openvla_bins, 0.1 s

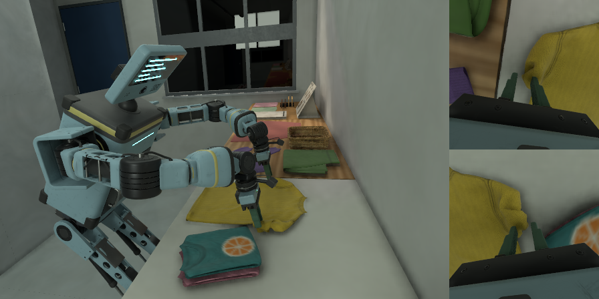R 110 231 914, 29 92 26, -21 32 -92, 29. L 200 114 1254, 29 92 26, -22 32 -92, 28. Base. Camera 556, -7 -95 -31

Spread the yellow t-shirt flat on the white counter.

128 132 130 128 128 128 67 129 132 129 128 128 128 66 128 128 128
